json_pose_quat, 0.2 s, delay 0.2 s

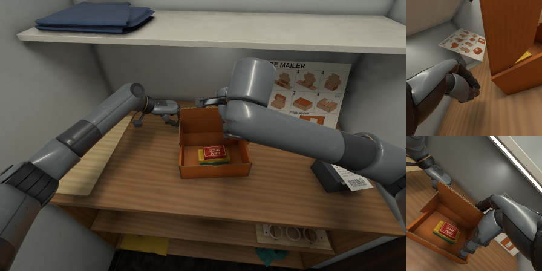R 534 -59 248, 8 0 -100, 100 5 8, 96, tips 17 -13 122, 29 102 125, 6 107 125, -18 107 121. L 691 103 90, 16 -27 -95, -30 91 -30, 0, tips 17 -41 122, 24 -52 125, 6 -50 124, -13 -41 61. Base. Head 0 46. Camera 132 0 597, 70 0 -72, 0 -100 0
{"right": {"position": [0.534, -0.059, 0.248], "rotation": [0.029, 0.688, 0.725, 0.029], "gripper": 0.096, "thumb": [0.017, -0.013, 0.122], "index": [0.029, 0.102, 0.125], "middle": [0.006, 0.107, 0.125], "ring": [-0.018, 0.107, 0.121]}, "left": {"position": [0.691, 0.103, 0.090], "rotation": [0.057, -0.162, 0.974, -0.146], "gripper": 0.000, "thumb": [0.017, -0.041, 0.122], "index": [0.024, -0.052, 0.125], "middle": [0.006, -0.050, 0.124], "ring": [-0.013, -0.041, 0.061]}, "base": [0.000, 0.000, 0.000], "head": [-0.001, 0.799]}

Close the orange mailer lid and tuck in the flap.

{"right": {"position": [0.534, 0.009, 0.251], "rotation": [0.013, 0.688, 0.726, 0.014], "index": [0.030, 0.106, 0.123]}, "left": {"position": [0.691, 0.036, 0.076], "rotation": [0.113, -0.083, 0.976, -0.168], "thumb": [0.017, -0.043, 0.122], "index": [0.024, -0.050, 0.124], "middle": [0.006, -0.050, 0.123]}}
